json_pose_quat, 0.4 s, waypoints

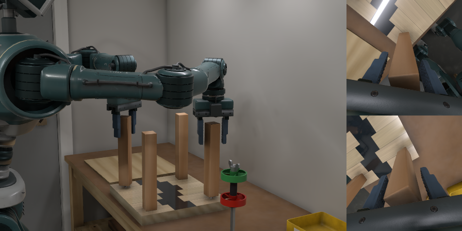R 556 -164 208, 0 0 -100, 95 -32 0, 58. L 361 42 209, -1 1 -100, -89 -45 0, 58. Base. Camera -153 -1319 549, 44 88 -20, 89 -45 0
{"right": {"position": [0.556, -0.164, 0.208], "rotation": [0.000, -0.812, -0.584, -0.002], "gripper": 0.058}, "left": {"position": [0.361, 0.042, 0.209], "rotation": [0.002, -0.852, 0.523, 0.005], "gripper": 0.058}, "base": [0.000, 0.000, 0.000]}

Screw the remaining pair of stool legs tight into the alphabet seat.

{"right": {"rotation": [0.001, -0.839, -0.544, 0.000], "gripper": 0.030}, "left": {"position": [0.360, 0.042, 0.209], "rotation": [0.002, -0.824, 0.567, 0.003], "gripper": 0.030}}
